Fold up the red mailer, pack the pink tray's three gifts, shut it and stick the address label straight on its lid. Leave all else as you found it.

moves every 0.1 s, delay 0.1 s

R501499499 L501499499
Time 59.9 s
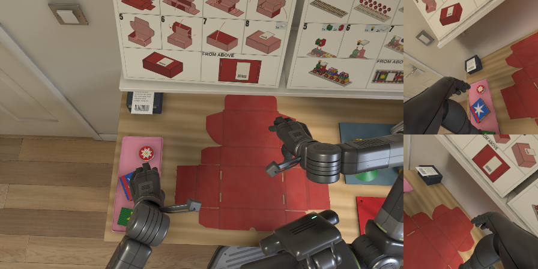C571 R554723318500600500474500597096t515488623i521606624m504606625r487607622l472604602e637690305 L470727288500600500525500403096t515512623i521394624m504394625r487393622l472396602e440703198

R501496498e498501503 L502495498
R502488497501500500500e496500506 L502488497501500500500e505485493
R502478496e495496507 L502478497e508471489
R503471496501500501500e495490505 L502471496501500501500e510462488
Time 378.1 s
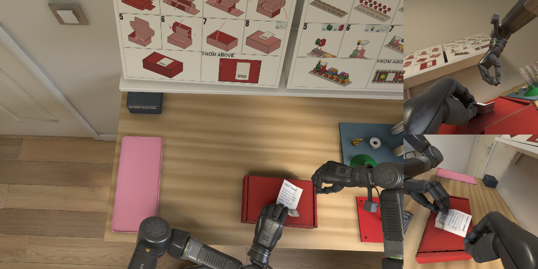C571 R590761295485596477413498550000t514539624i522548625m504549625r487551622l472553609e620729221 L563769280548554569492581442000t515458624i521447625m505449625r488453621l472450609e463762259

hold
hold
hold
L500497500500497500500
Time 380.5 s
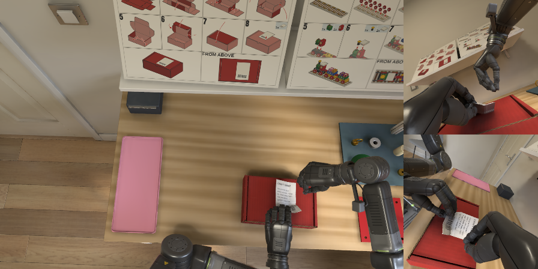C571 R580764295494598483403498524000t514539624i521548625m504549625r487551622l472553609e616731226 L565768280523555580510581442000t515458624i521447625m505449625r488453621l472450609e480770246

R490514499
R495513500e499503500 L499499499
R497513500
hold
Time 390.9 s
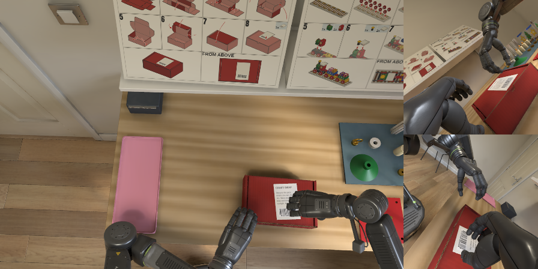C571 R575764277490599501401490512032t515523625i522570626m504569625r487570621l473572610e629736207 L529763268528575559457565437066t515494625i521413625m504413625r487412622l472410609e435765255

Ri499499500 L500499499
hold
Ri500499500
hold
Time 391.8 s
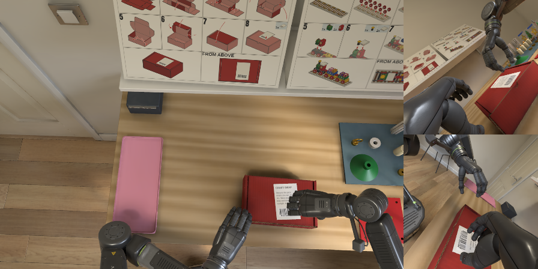C571 R575764277489599501401489512039t514516626i520581628m504559618r488562617l474568608e629736207 L528763268528576559457565437066t515494625i521413625m504413625r487412622l472410609e435765256

Rr501492463l503483459
Rm500497489r501499479l501496471
Rm500498494
Rr500500497
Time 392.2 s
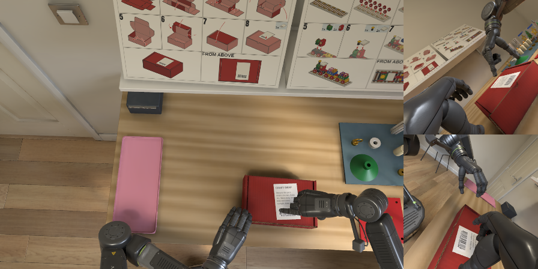C571 R575764277489599501401489512072t515488623i515606624m506545579r490540570l479539564e629736207 L528763268528576559457565437066t515494625i521413625m504413625r487412622l472410609e435765256

Rt500505501i500489502r500500498l500500498
Rt500511501i500484501l500500499
R499500500t500512501i500484497
Rt500511499i500488490
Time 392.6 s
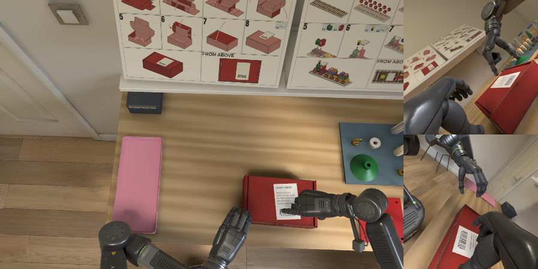C571 R575764277489599501401489512057t515496624i515592625m506543575r490540566l479539560e629736207 L528763268528576559457565437066t515494625i521413625m504413625r487412622l472410609e435765256

Rt500510494i501489483
Rt500512486i501491486
R499498499t500512484i500497492
Rt499505491i500498498
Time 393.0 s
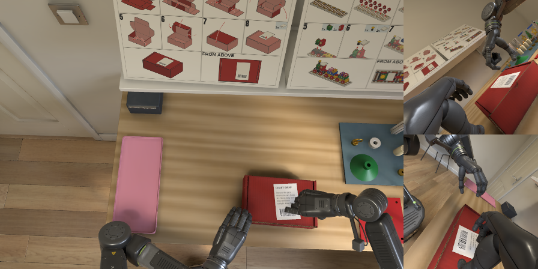C571 R575764277489599501401489512037t516509619i516578609m506543575r490540566l479539560e629736207 L528763268528576559457565437066t515494625i521413625m504413625r487412622l472410609e435765256

Rt500503496
Rt500502501i501496500m500500499r500500499l500500499
Rt501502498i500499500r500501500l501500500
Rt500502499i500498500l500500499
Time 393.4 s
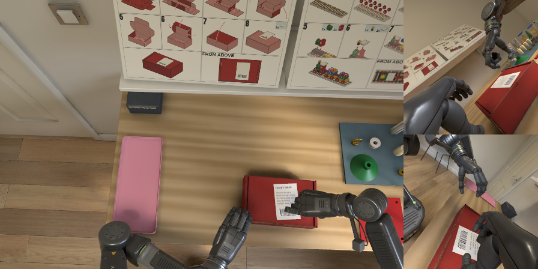C571 R575764277489599501401489512028t516516609i516575607m506543574r490540566l479539559e629736207 L528763268528576559457565437066t515494625i521413625m504413625r487412622l472410609e435765256

Rt500501497i499502500l500500501
Rt500500499i500502500
R499500499
hold
R499501499
hold
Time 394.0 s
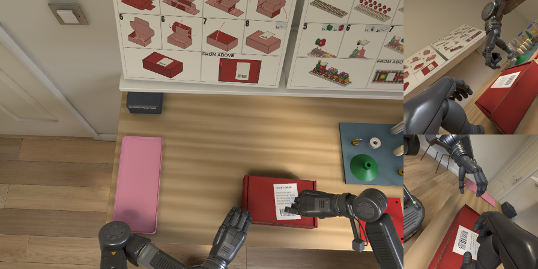C571 R575764277489599501401489512028t516517607i516577607m506543574r490541566l479539560e629736207 L528763268528576559457565437066t515494625i521413625m504413625r487412622l472410609e435765256

R499501499
R499501500
R499501500
R498501499
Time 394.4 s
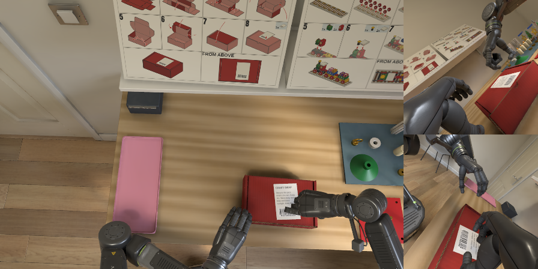C571 R575765277490599501401489512028t516517607i516577607m506543574r490541566l479539560e629737207 L528763268528576559457565437066t515494625i521413625m504413625r487412622l472410609e435765256

R498502499
R498503499
R499503500
R499503499
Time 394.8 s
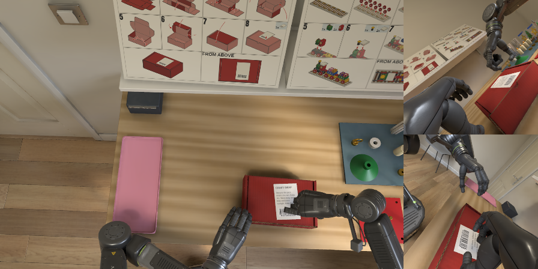C571 R575766277489599501401489512028t516517607i516577607m506543574r490541566l479539560e628737207 L528763268528576559457565437066t515494625i521413625m504413625r487412622l472410609e435765256

R499503499
R499503499
R498504499
R498505499
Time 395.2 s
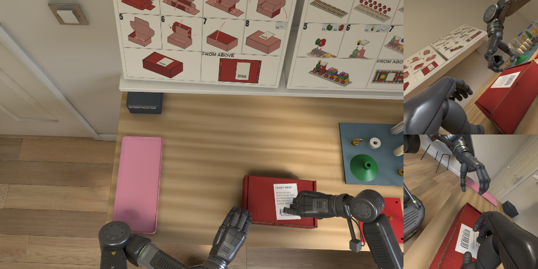C571 R575768277489599501401489512028t516517607i516577607m506543574r490541566l479539560e628738207 L528763268528576559457565437066t515494625i521413625m504413625r487412622l472410609e435765256

R498505499
R499505500
R498508500
R497513500
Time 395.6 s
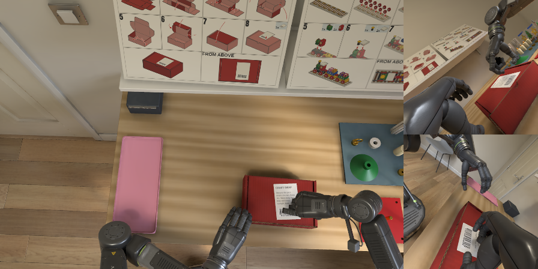C571 R575770277490599501401489512028t516517607i516577607m506543574r490541566l479539560e628739206 L528763268528576559457565437066t515494625i521413625m504413625r487412622l472410609e435765256

R497514499
R497513499
R497508500
R496504500
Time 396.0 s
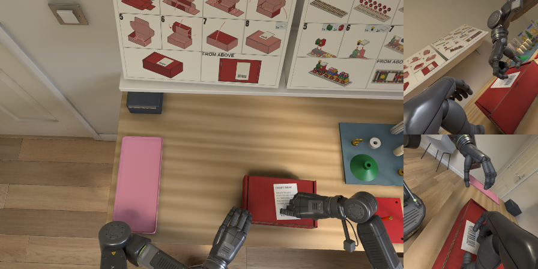C571 R574775277489599501401489512028t516517607i516577607m506543574r490541566l479539560e628741206 L528763268528576559457565437066t515494625i521413625m504413625r487412622l472410609e435765256

R495500500
R494499499
R494499499
R495499499
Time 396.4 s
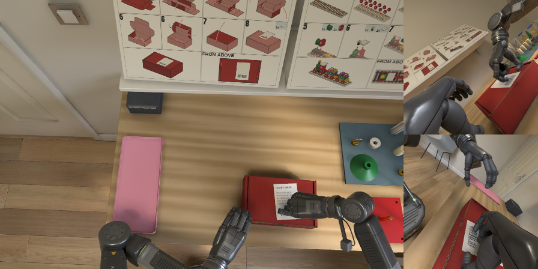C571 R572776278489599501401489512028t516517607i516577607m506543574r490541566l479539560e627742206 L528763268528576559457565437066t515494625i521413625m504413625r487412622l472410609e435765256

R495499500
R494499500
hold
hold
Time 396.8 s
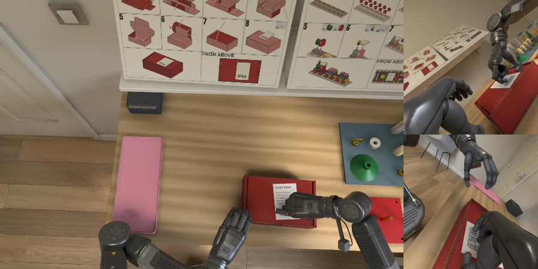C571 R571776278490599501401490512029t516517607i516577607m506543574r490541566l479539560e627742207 L528763268528576559457565437066t515494625i521413625m504413625r487412622l472410609e435765256

Rt500500499
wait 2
L499502509502506499500t500497499i500505500m500505500r500504500l500507501
L500505518504513497500t500492499
L499508525505518496500t500497500i500505500m500505500r500504500l500506500
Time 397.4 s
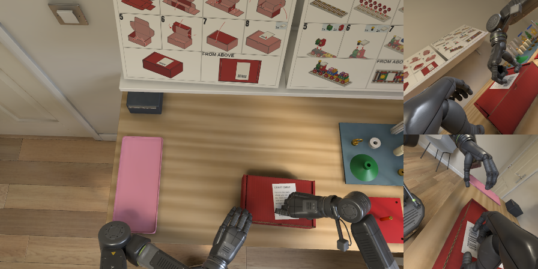C571 R570777278489599501401489512028t516517607i516577607m506543574r490541566l479539560e626742207 L529763269529575559456566439064t515493625i521414625m504414625r487413622l473412609e433765256

L500509525505519495500t500495500i500504500m500504500r500505500
L501511525505519495500t500496500m500501500l500501500
L502515523504518495500t500499500m500502500r500502500
L502521518503514496500t500498500i500502500r500501500
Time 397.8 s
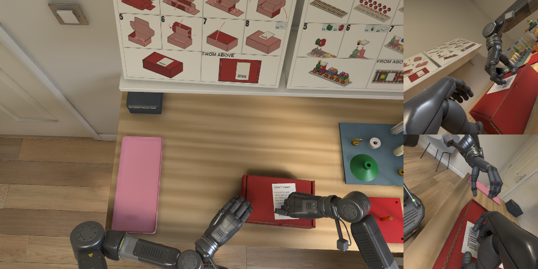C571 R570777278490599501401489512028t516517607i516577607m506543574r490541566l479539560e627742207 L530767280549568554446572457051t515486624i521420625m504419625r487419622l473418609e413755254

L503527511502510498500t500492500i500505500m500504500
L504527504t500499500i501500500m500501500
L505523501i500499500
L506515499
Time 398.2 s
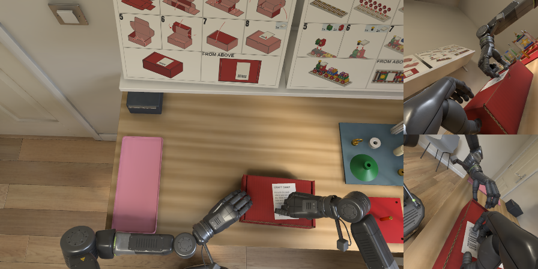C571 R570777278490599501401489512028t516517607i516577607m506543574r490541566l479539560e627742207 L532776284557566549444575465044t515482624i521423625m504422625r487419622l473418609e412757251

L506508499
L504503498
R499499499 L502502499500500500500
L501502499
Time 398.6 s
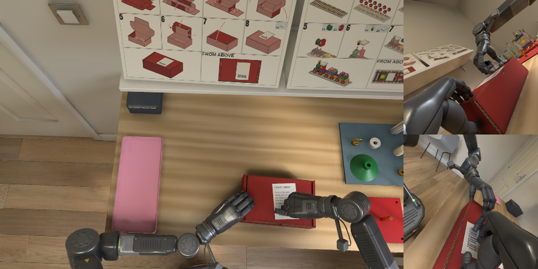C571 R570776278490599501401490512028t516517607i516577607m506543574r490541566l479539560e626742207 L534780284557565550444575465050t514485624i521420625m504420625r487419622l473418610e414760250

Lm500501500
Li501501500
R499499500 Lt501500500
R498499500
R497499500 Lt502500500i500502500
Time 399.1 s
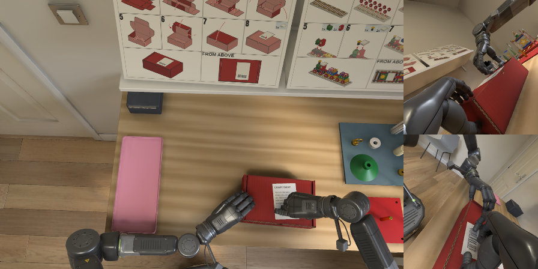C571 R570776278490599501401490512028t516517606i516577607m506543574r490541566l479539560e626742207 L534780284557565550444575465051t514486624i521420625m504420625r487419622l473418610e414761250

R497499499 Lm499502500
R497499499
R497500499
R497500500 Lm500502500
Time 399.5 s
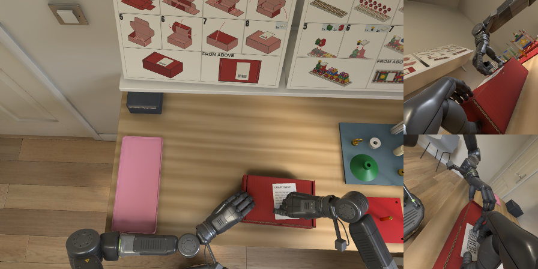C571 R569776278490599501401490512028t516517606i516577607m506543574r490541566l479539560e626743208 L534780284557565550444575466051t514486624i521420625m503420625r487419622l473418610e414761250

R497500500 Li501503501
R497500500
Lm501503500
Lt503500501i500503500
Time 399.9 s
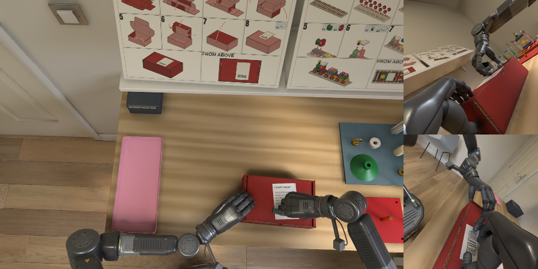C571 R568777278490599501401490512028t516517606i516577607m506543574r490541566l479539560e626743208 L534780284557565550444576466051t514486624i521420626m504420625r487420622l473418610e414761250

Rt500499500
Li500503499
R500497499
R502487499498500499500 Lt502499500
R506475500495501498500e501484507
R511469500490503496500
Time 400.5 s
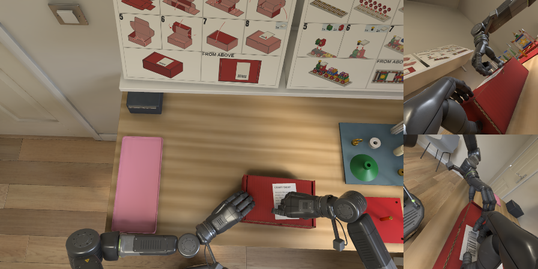C571 R568775278490600500401490512029t516516607i516577607m506543574r490541566l479539560e626742208 L534780284557565550444576466051t515486625i521421625m504420625r487420622l473418610e414761250

R514473499486505495500
R511483499489504496500t500501500 Lm500502499
R505492500494502498500 Lt502498499
hold
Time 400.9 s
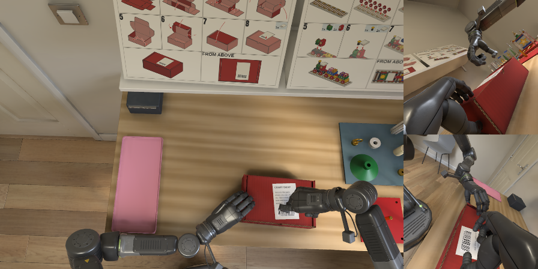C571 R573766277495599486402498518029t516517607i516577607m506543574r490541566l479539560e625735213 L534780284557565550444576466051t515486625i521420625m504420625r487420622l473418610e414760250

Li499503500m500503500
hold
Rt500499500
Li500504500m500503500
R501500499
hold
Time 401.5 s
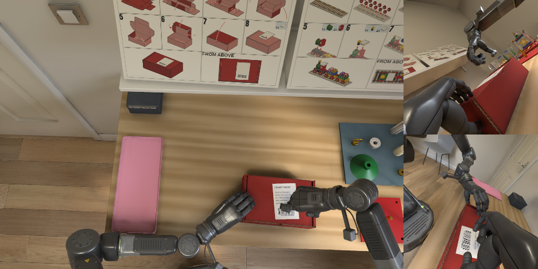C571 R573765277496599485402498518029t516517607i516577607m506543574r490541566l479539560e625735213 L534780284557565550444576466050t515486624i521421625m504420625r487420622l473418610e414761249

Lt503498501
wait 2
Rt500500501i500501502m500500501 Lt503497500
Rt501496508i500507510m500501512r499500503
Rt503487515i501517517m499514534r499501525l501497513
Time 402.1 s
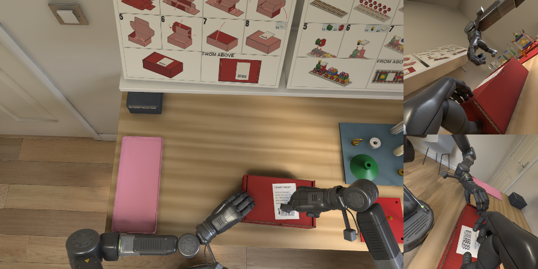C571 R573765277495599485402498518029t516516607i516578609m506543575r490541566l479539560e625735213 L534780284557565550444575466050t515486625i521421625m504420625r487420622l473418610e414761250

Rt498477515i503523513m498544547r497526550l499509537
Rt498477508i504517506m498558537r495552551l494540547
Rt498485502m499542518r498563529l491561530
Ri502501501m500522502l494552507
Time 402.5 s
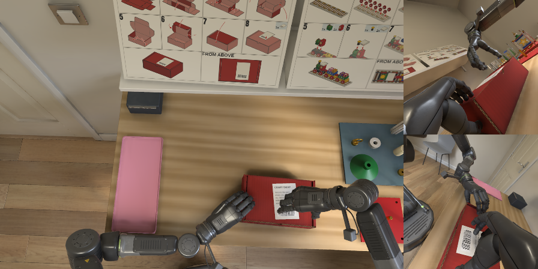C571 R573766277495599485402498518089t515492624i519603624m504590625r486575622l476560606e625735213 L534780284557565550444575466050t515486625i521421625m504420625r487420622l473418610e414761250

Rt500497499i502503499m500511499r502517498l498527495 Li501504499
Rr501507498l501510496
Rl500506497 Lm500504499
Ri500503499 Li500504500
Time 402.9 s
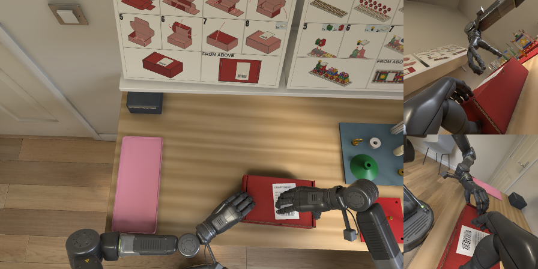C571 R573765277495599485402498518096t516488623i521603625m504606625r488605622l472601604e625735213 L534780284557565550444575466050t515486625i521421625m504420625r487420622l473418610e414760250

Rt500510502i500498500m500495500r500495500l500496502
Rt500511502i500497500l501497502
Rt500510501i500497500m500494500r500495500
Rt499506500i500501499m500494500r500495500l500497501 Lt503497499
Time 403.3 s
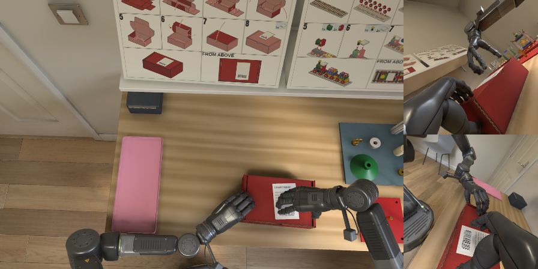C571 R573765277495599485402498518088t516497624i521597627m504602625r488602621l472600605e625735213 L534780284557565550444575466050t515486625i521421625m504420625r487420622l473418610e414760250

Rt499505500i500503498m500494500r500495500l500496502 Lm500504500
Rt500506500i500504498m500494500r500495500l500495502
Rt500506500i500509497m500495500r500495500l500495502
Rt500505500m500495500r500495500
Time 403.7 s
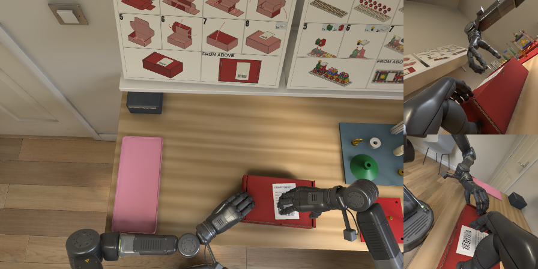C571 R573765277495599485402498518075t515504624i521596627m504594625r488595621l473593608e625735213 L534780284557565550444576466050t515486624i521421625m504421625r487420622l473418610e414761250

Rt500505500m500495500r500495500l500495501 Lt503496500i499504500
Rt500505500m500495500r500495500l500494501
Rt500504500m500495500r500495500l500495500
Rt500504500m500495500r500495500l500495500
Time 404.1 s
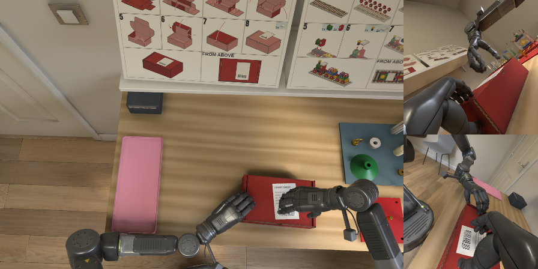C571 R573765277495599485402498518070t515509624i521599626m504589625r488590621l473586609e625735213 L534780284557565550444576466050t515486624i521421625m504421625r487420622l473418610e414761249

Rt500504500m500495500r500495500l500496500 Lt503496500
Rm500495500r500495500l500495500 Lt503496501
Rt500503500m500495500r500495500l500495500
Rt500503500m500495500r500495500l500495500
